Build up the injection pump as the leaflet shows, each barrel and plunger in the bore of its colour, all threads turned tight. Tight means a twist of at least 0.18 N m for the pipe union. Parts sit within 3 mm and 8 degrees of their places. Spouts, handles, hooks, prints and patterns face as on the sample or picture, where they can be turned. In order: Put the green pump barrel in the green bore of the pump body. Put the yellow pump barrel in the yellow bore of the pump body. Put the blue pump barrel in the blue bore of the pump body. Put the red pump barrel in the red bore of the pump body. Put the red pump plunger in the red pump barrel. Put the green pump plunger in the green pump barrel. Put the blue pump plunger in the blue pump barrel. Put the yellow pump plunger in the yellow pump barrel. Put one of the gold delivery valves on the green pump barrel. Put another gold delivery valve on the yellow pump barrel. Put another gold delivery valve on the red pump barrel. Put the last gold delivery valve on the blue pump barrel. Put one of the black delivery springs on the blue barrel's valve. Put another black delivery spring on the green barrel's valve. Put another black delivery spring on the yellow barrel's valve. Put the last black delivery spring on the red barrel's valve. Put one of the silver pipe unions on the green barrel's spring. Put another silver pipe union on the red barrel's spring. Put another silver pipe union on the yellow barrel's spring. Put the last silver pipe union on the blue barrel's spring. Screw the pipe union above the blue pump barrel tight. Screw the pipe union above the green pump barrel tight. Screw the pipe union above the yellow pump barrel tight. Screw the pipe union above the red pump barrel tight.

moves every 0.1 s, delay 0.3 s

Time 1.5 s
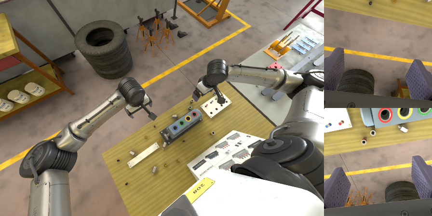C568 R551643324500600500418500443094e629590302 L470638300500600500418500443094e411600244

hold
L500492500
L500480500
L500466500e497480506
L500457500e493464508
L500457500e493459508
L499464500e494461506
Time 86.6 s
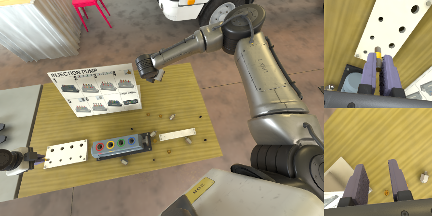C568 R491634348521587544591500458033e556562334 L353655243499600500457500590010e371569175

L558489513499497499500e501494514
L558490513500497500500e501494519
L558492512500497500500e502496524
L558492513500497499500
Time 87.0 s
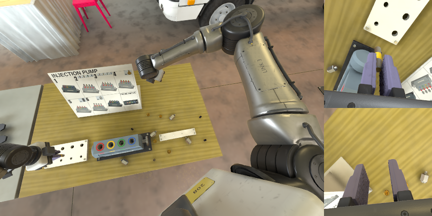C568 R491635348521587544591500458033e556563334 L376650248499600500453499588010e371565175

L558497513
L559497513500498499500
L559499513500497500500e508500542
L557502512500496500500e510503543
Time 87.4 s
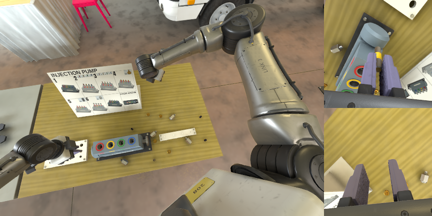C568 R491634348521587544591500458033e556562334 L399645253499600500450500586010e372562184

L548505511500497500500e510505538
L536507508500497499500e510509530
L520505504e506505517
hold
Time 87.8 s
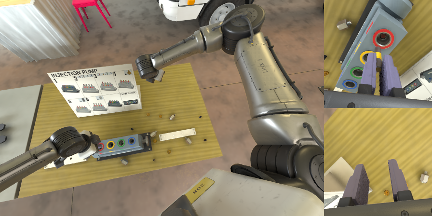C568 R491634348521587544591500457033e556562334 L423646258499600500446500584010e375563200

hold
hold
L499501501
L498504502
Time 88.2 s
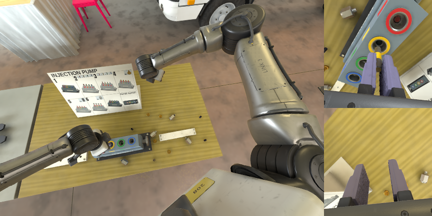C568 R491634348521587544591500458033e556562334 L430648259500600500444500583010e378565208

L498511501
L499517500
L500519500
L500517500
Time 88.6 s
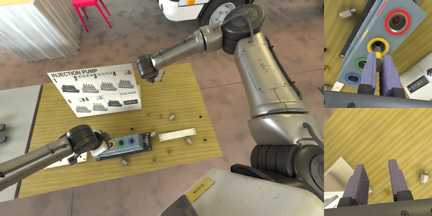C568 R491634348521587544591500458033e556562334 L430649260500600500444500583010e378566208

L500516500
L500514500
L500509500
hold
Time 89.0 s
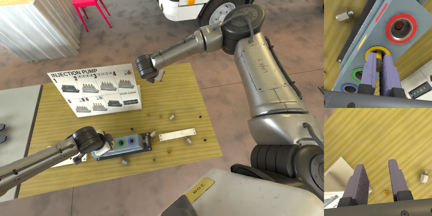C568 R491634348521587544591500458033e556562334 L430656260500600500444500583010e378570210

hold
hold
L500499500500500500510
hold
L500500500
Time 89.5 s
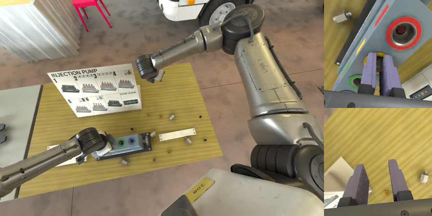C568 R491634348521587544591500458033e556562334 L430659260500600500444500583010e379573210

hold
hold
hold
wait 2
L500497500500500500539
